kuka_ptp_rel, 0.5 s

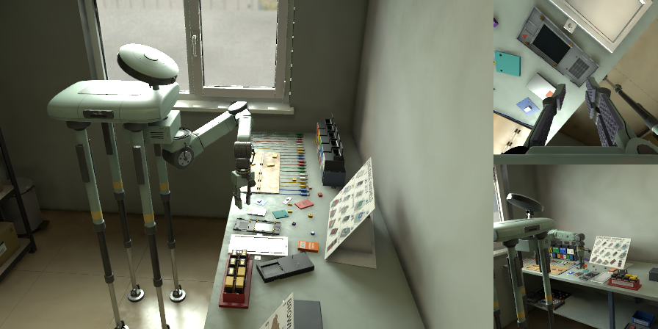R joints -45 109 80 133 70 84 -33, 530 -145 880, 0 -1 -100, -83 -56 0, 35. Torso joints 609. Base. Camera 639 -1603 1809, -6 89 -46, 100 6 0

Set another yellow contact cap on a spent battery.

PTP_REL {A1 -27.80, A2 -4.49, A3 -2.80, A4 6.58, A5 1.27, A6 3.15, A7 6.47}
SET_torso({t1 -1.2})
